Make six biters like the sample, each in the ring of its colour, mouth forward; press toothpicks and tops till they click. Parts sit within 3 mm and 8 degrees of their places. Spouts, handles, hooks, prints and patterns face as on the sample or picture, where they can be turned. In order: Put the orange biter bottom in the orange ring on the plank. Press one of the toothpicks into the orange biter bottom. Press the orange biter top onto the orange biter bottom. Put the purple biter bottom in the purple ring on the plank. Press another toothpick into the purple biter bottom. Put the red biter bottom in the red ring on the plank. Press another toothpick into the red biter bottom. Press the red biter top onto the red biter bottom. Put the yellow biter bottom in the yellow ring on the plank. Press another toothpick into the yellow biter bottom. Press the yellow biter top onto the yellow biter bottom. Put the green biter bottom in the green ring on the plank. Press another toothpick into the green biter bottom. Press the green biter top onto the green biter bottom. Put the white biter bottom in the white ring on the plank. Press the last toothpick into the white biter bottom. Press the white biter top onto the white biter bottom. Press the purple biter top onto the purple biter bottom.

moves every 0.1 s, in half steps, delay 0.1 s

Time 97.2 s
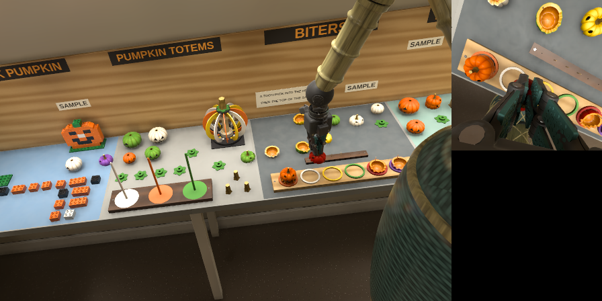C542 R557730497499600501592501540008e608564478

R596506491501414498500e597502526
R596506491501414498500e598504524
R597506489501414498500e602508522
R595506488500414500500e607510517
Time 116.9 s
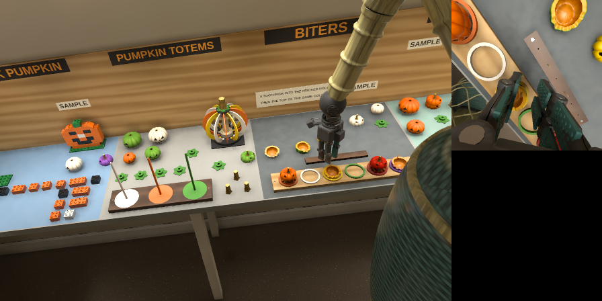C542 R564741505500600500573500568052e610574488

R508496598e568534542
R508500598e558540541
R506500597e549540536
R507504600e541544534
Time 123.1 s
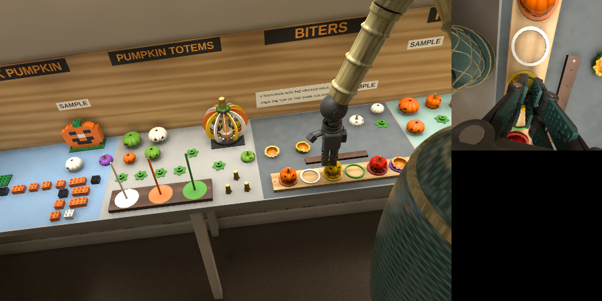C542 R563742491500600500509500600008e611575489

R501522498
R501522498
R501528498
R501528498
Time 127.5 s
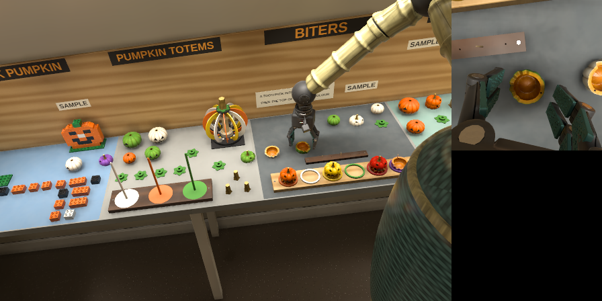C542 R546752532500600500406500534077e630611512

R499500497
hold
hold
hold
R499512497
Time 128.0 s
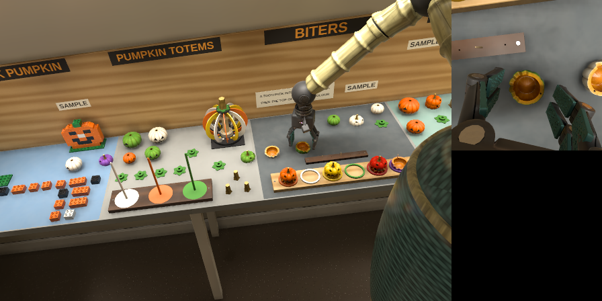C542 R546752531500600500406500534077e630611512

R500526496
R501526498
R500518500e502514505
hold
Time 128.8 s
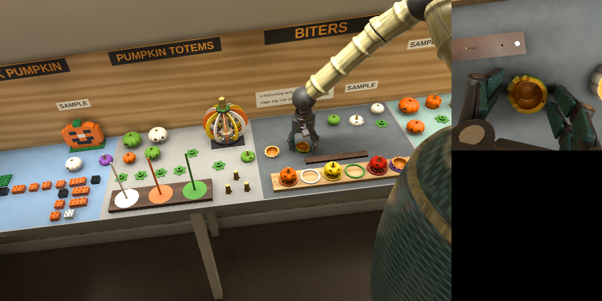C542 R546757531500600500406500534077e629615513

hold
hold
hold
hold
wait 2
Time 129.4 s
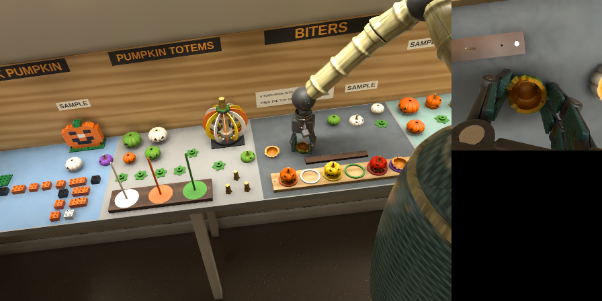C542 R546757531500600500406500534057e629615513

hold
hold
R500498500
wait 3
R500474500
R501446498500502500500
R511424488500510500500
R526418473500520500500e546440478
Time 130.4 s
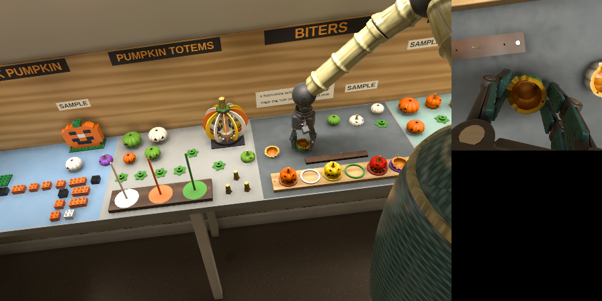C542 R547747530500600500407500537057e633608511

R549434452500540500500e552434472
R571458432498558499500e549430465
R583476420498566499500e541432463
R585486416499570497500e532434463
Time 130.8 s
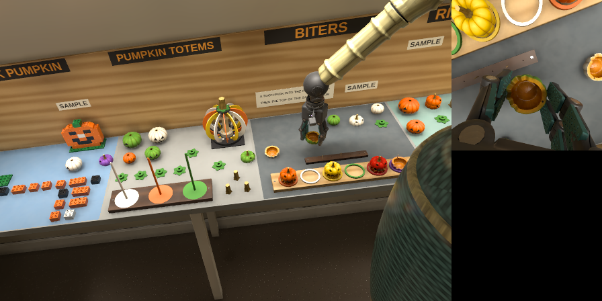C542 R558737519499600501424499565057e644593504

R586496415499572497500e520438463
R587504416498570499500e508440461
R584518421498568499500e486450467
R577534426499564497500e464464478
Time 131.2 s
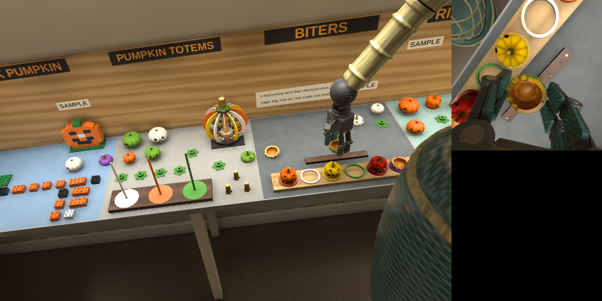C542 R577737501499600501467499594057e645580495

R551550448499542497500
R527556471498522499500
R510536490498508499500
R504512497
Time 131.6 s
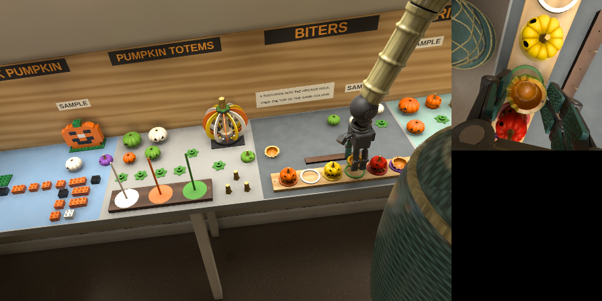C542 R587747492500600500494500600057e635580496

hold
hold
hold
hold
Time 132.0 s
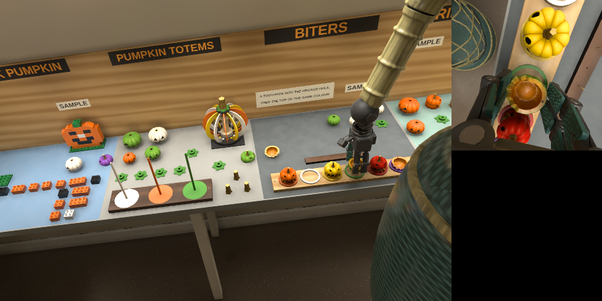C542 R587748492500600500494500600057e635580496

R500500500
R500500500
hold
hold
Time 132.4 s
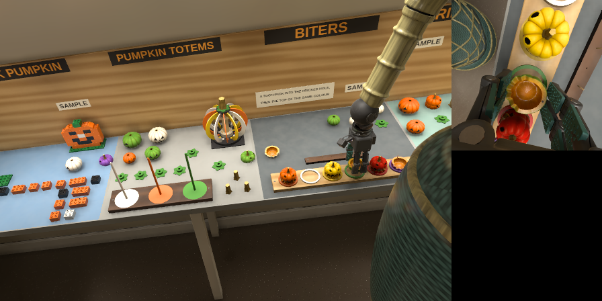C542 R587748492500600500494500600057e635580496

R497516501
R497530501500498500500
R497530501
R497520501500500500510
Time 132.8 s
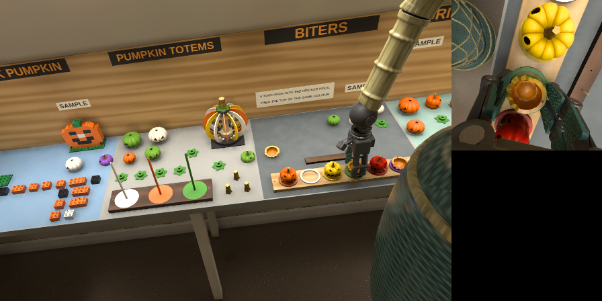C542 R587753492500600500493500600057e631584498

R500508500500500500509
hold
hold
hold
hold
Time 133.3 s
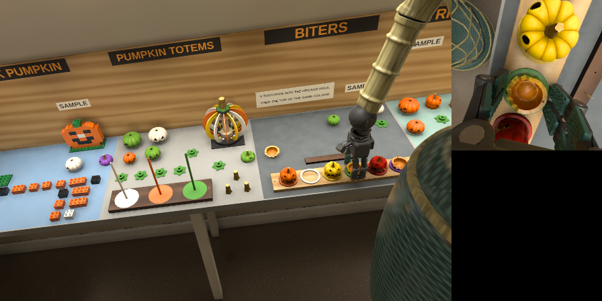C542 R587754492500600500493500600066e630585499

R499480497
R496458503e528470481
R486446526e551474482
R475446555500500500460e561490492
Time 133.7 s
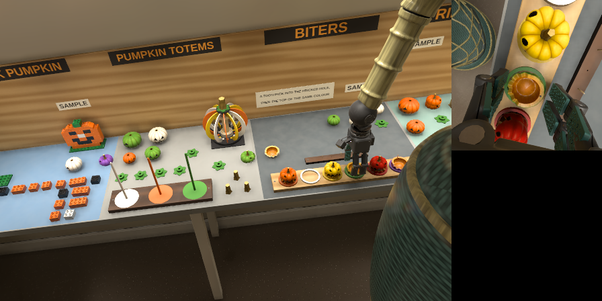C542 R585747495500600500493500600066e636580496

R463468580500500500460e552516510
R456496592500500500460e527540526
R462526577500500500478e499550531
R475540555e480546528
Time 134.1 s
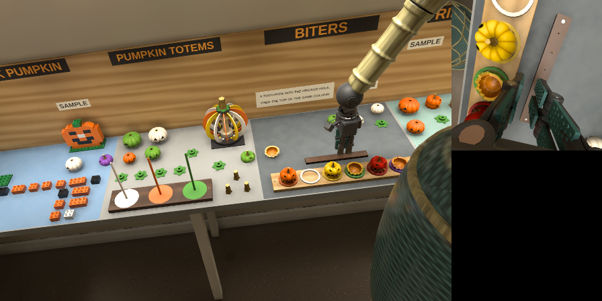C542 R577745512500600499493501600016e643587500

R488528526e481526517
Re491504504
hold
hold
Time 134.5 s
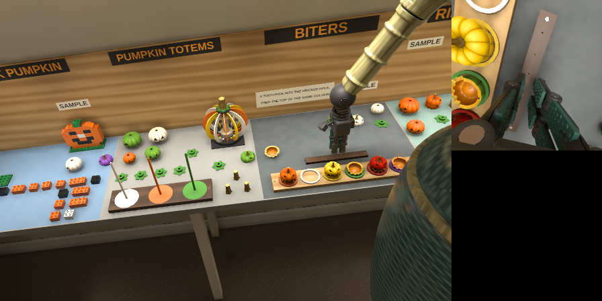C542 R576748515500600500493500600016e641590502

hold
hold
R498518499
R496534498e475522512
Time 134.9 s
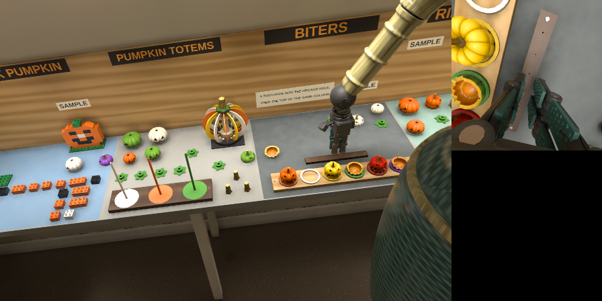C542 R576749516500600500493500600016e639591503

R498536499e477522513
R500524500e485514507
Re492506502
hold
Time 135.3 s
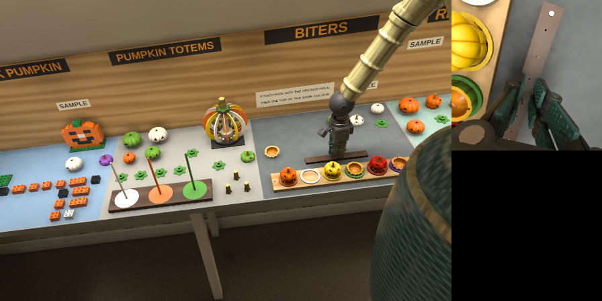C542 R576755516500600500493500600016e636594505

hold
R498500499501500498484
hold
R501500498500500500500
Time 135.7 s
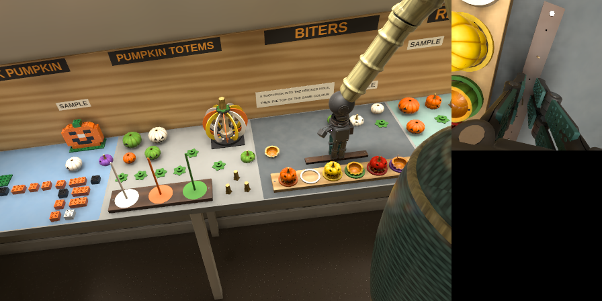C542 R575755515500600500493500600002e634594504

hold
hold
hold
R500466500e525484491
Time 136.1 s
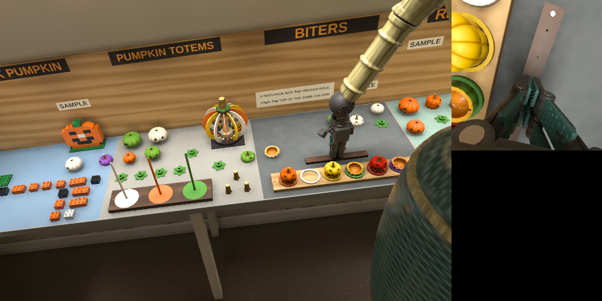C542 R575755515500600500493500600001e635594504

R502436496e543464480
R509438475e532456474
R517458452e517458473
R521466441e509456471
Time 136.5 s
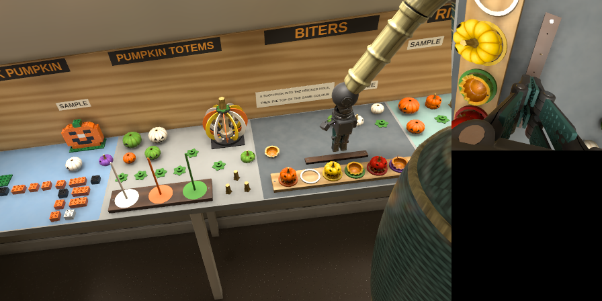C542 R578744510500600501493499600001e642585499

R521466441e509456471
R520470447e509464475
R516478459e509474480
R507488479e508488490
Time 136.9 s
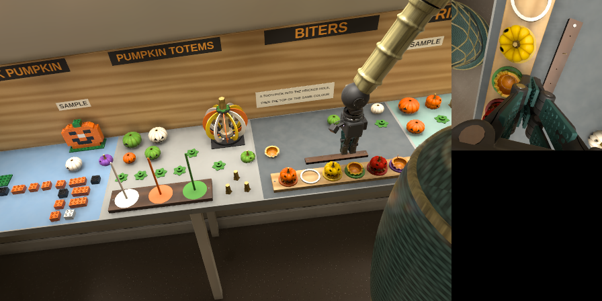C542 R582737499500600501493499600001e643577493

hold
hold
hold
R500518500
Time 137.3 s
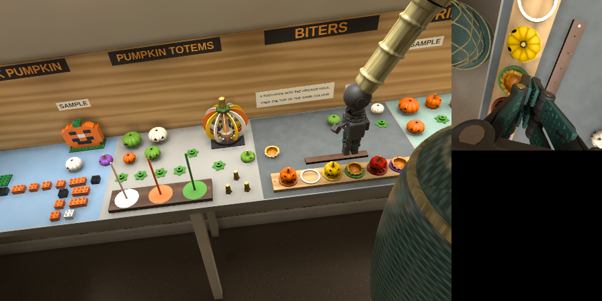C542 R582737498500600500493500600001e644577493

R500536500
R500540500
R500532500
R501522498e481514510
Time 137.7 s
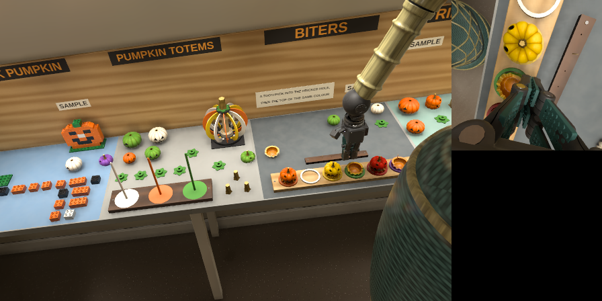C542 R582745498500600500493500600001e637580496

R501514498e489510508
R498508499e494506503
hold
hold
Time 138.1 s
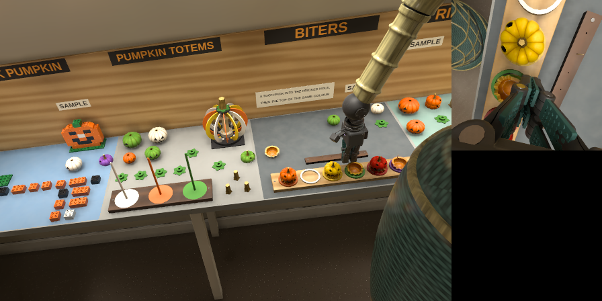C542 R582747498500600500493500600001e635582497

hold
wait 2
R501498498
hold
hold
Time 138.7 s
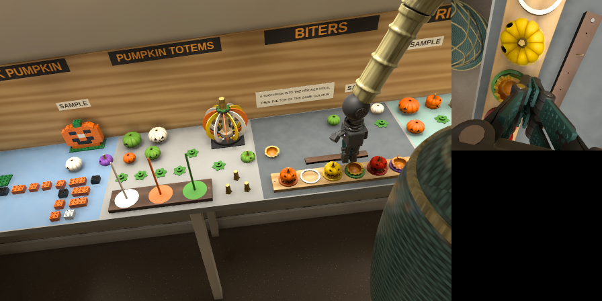C542 R582747498500600500493500600001e635582497

R500500500
hold
R500502500
R500508500
R498514499
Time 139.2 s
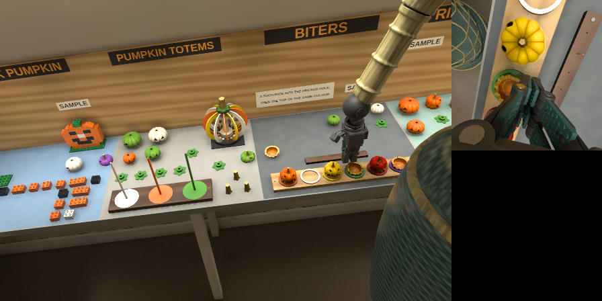C542 R583748498500600500493500600001e635582497

R498514499
R501512498
R501508498
R500506500
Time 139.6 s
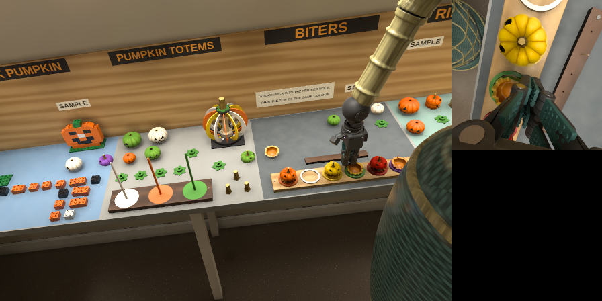C542 R583750498500600500493500600001e632583498

hold
hold
R500500500
R500496500
R500490500
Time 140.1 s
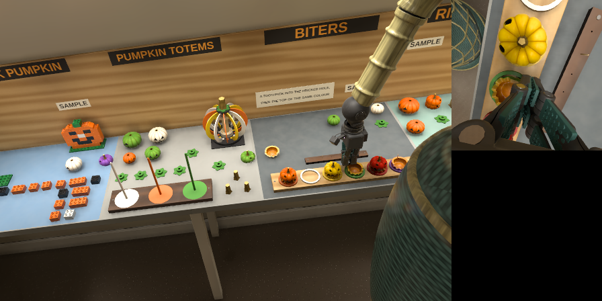C542 R583750498500600500493500600001e633583498

R498484499
hold
hold
R500500500
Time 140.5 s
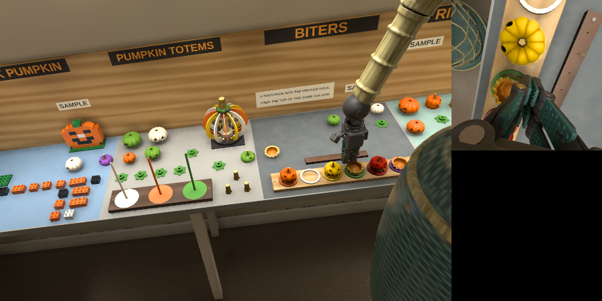C542 R583747498500600500493500600001e634582497

hold
hold
R499502497
R498508499
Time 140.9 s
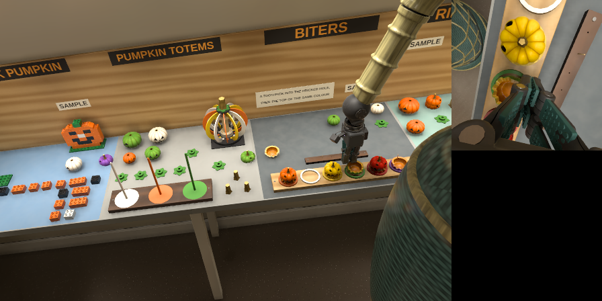C542 R583748498500600500493500600001e634582497

R500510500
R500506500500500500510
R500502500e503504504
Re504504502
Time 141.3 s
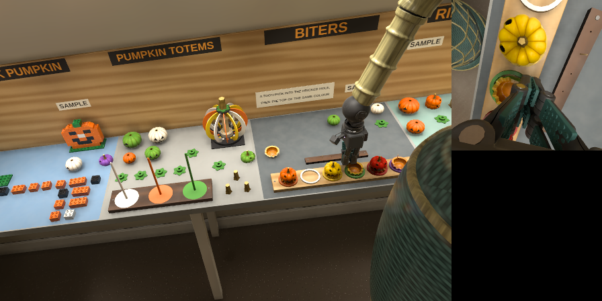C542 R583749498500600500493500600012e633583498

hold
hold
hold
R499478497
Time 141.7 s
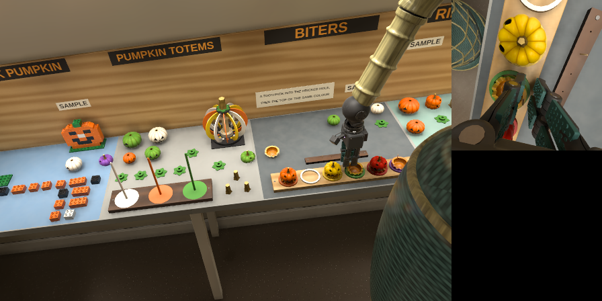C542 R583749498500600500493500600016e633583498

R496456500500500500540
R471442507e538478484
R444440515500498500500e524488490
R417460523500494500500e489504503
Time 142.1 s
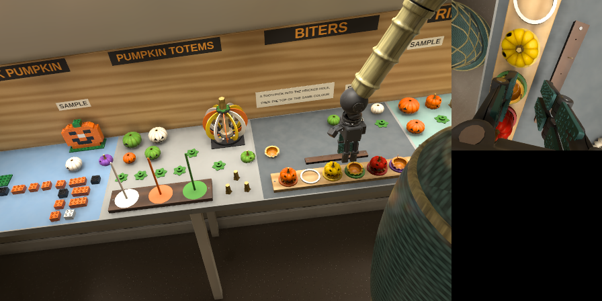C542 R577738500500600500493500600056e639578495

R398484528500494500500e453520515
R390500531500494500500e435532519
R390504531500494500500e433536518
R393506528500494500500e433538518
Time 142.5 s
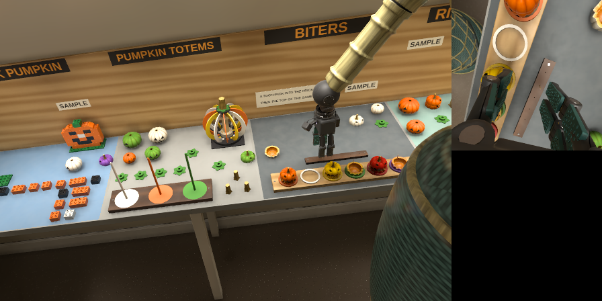C542 R554736506501600500488500599056e627584498

R391506529501494503500e431540517
R390508531501494503500e431538513
R392510530e430546512
R392508530502496501500e432546508
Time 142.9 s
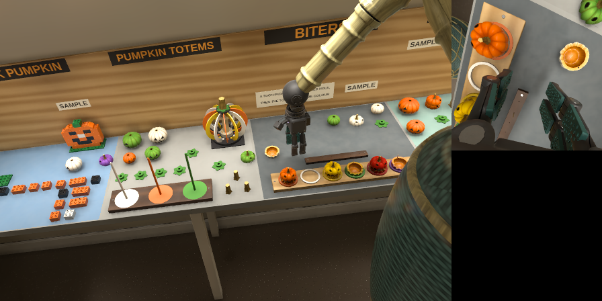C542 R530738513501600500484500599056e612594501

R392508530502494501500
R392508530501494503500
R392508530501494503500
R392512530502494501500
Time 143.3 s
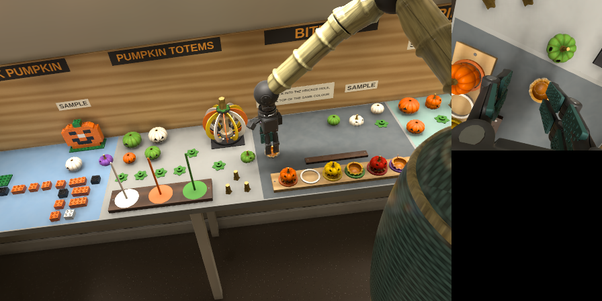C542 R506739519500600499480501598056e596604502

R395516529502494501500e427560496
R417532523502496501500e442560498
R442542518e453558499
R472530510502498501500e473534499
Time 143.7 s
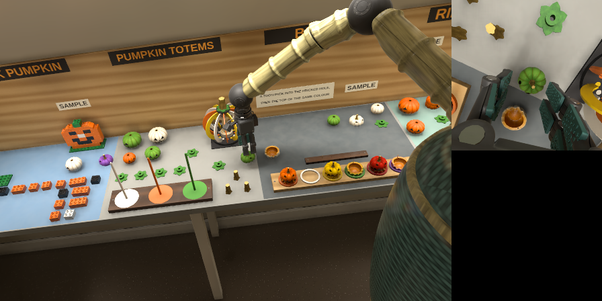C542 R488745524501600499477501597056e582618501

R493512505
hold
hold
hold
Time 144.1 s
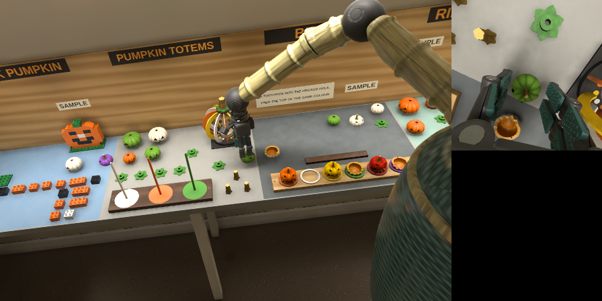C542 R487747524500600500476500597056e581619501

hold
hold
hold
R499516502
R496532503
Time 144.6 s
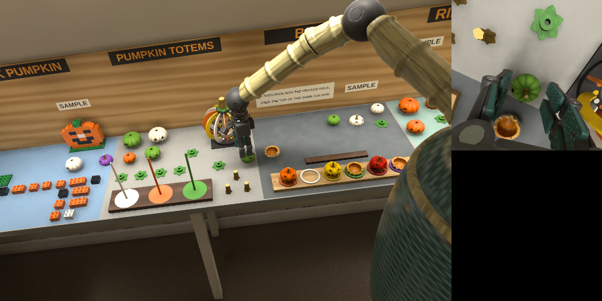C542 R487748525500600500476500597056e581620502

R496534503
R498522499
R501508498
hold
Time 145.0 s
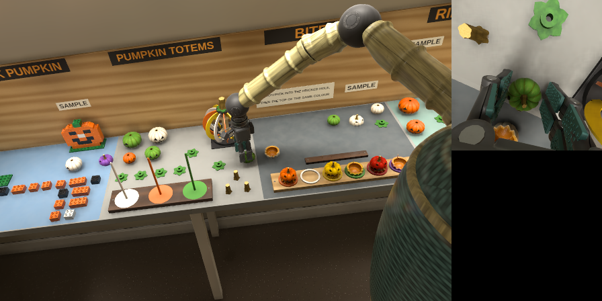C542 R486753525500600500476500597056e579623502

R500498500502500501460
R500500500500500500460
R500500500500500500460
R500500500500500500463
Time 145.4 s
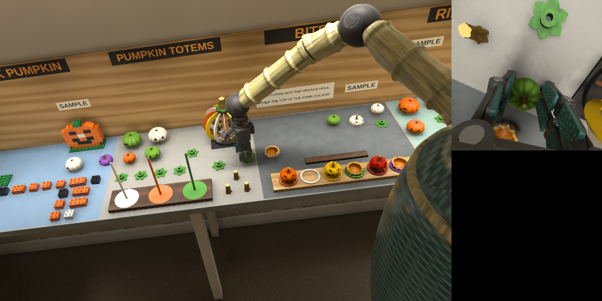C542 R486752525500600500476500597020e579622501

R501506498500500500520
hold
hold
R500504500
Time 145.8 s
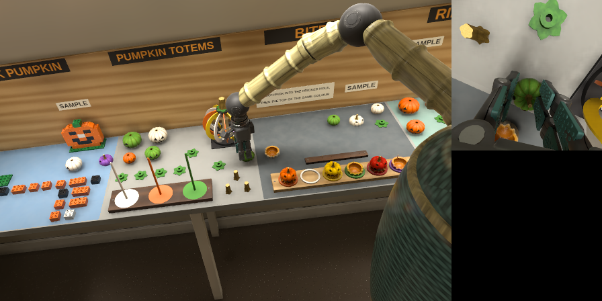C542 R486752525500600500476500597041e579623501

hold
R500498500
R498488499
R496480503500500500509
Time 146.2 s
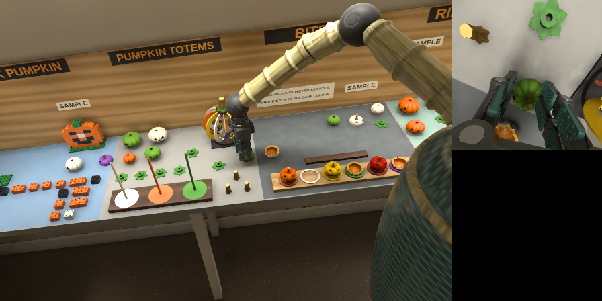C542 R486752525500600500476500597041e579622501

R495478509
R493482512497500501500
hold
R501500503500500500500
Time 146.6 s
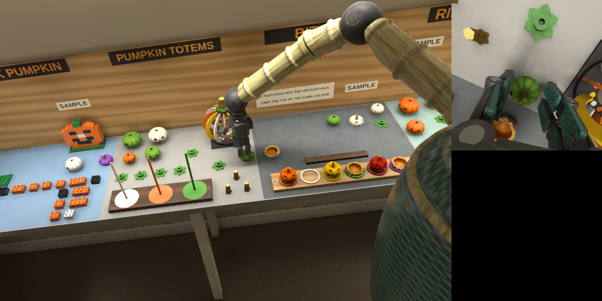C542 R485748527500600499476501597050e580621502

R501500498
hold
hold
hold
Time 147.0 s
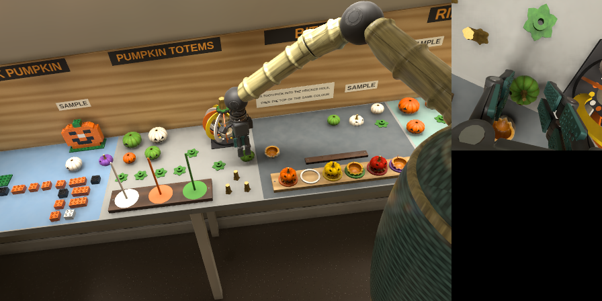C542 R485748527500600500476500597050e580621501

R501512498500500500496
R501520498
R501520498
R500514500
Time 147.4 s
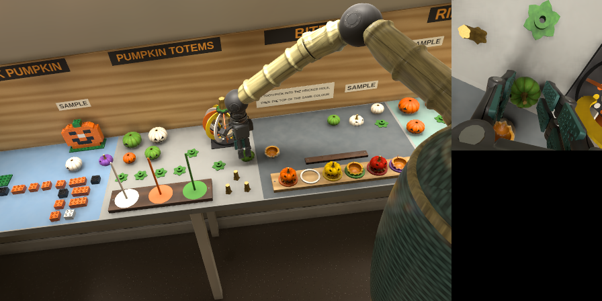C542 R485752527500600500476500597046e579623502

hold
R500500500
R500498500500500500461
hold
